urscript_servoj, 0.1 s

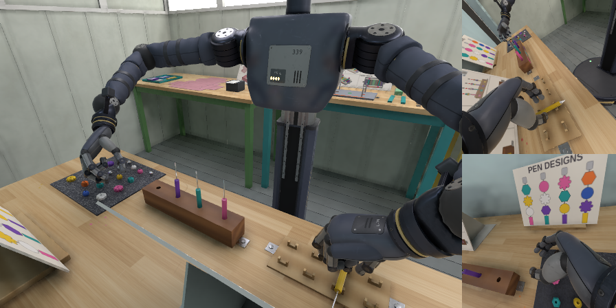R joints 64 80 -85 101 -68 21 -150, 540 -325 81, 9 73 -67, 97 -21 -10, 32, tips 15 23 124, 24 70 125, 6 70 125, -10 40 66, -21 39 60. L joints 64 41 -62 67 107 -90 -73, 546 238 53, -16 1 -99, 12 99 -1, 28, tips 15 -25 124, 24 -68 126, 7 -68 125, -10 -40 66, -21 -39 60. Torso joints 710. Base. Camera 885 204 407, -79 -41 -46, -45 89 -3
servoj([1.1177, 1.4023, -1.4781, 1.7647, -1.1910, 0.3620, -2.6230]) # right
rq_move(170) # right
set_thumb([0.015, 0.023, 0.124]) # right
set_index([0.024, 0.070, 0.125]) # right
set_middle([0.006, 0.070, 0.125]) # right
set_ring([-0.010, 0.040, 0.066]) # right
set_little([-0.021, 0.039, 0.060]) # right
servoj([1.1228, 0.7209, -1.0870, 1.1681, 1.8676, -1.5716, -1.2729]) # left
rq_move(180) # left
set_thumb([0.015, -0.025, 0.124]) # left
set_index([0.024, -0.068, 0.126]) # left
set_middle([0.007, -0.068, 0.125]) # left
set_ring([-0.010, -0.040, 0.066]) # left
set_little([-0.021, -0.039, 0.060]) # left
set_torso([0.710])
set_base([0.000, 0.000, 0.0000])

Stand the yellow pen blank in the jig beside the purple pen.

servoj([1.1180, 1.4033, -1.4782, 1.7668, -1.1919, 0.3614, -2.6218]) # right
rq_move(171) # right
set_thumb([0.015, 0.023, 0.125]) # right
servoj([1.1077, 0.7098, -1.0923, 1.1451, 1.8540, -1.5642, -1.2870]) # left
rq_move(179) # left
set_middle([0.006, -0.068, 0.125]) # left
set_ring([-0.010, -0.040, 0.065]) # left
set_base([0.000, 0.000, 0.0001])
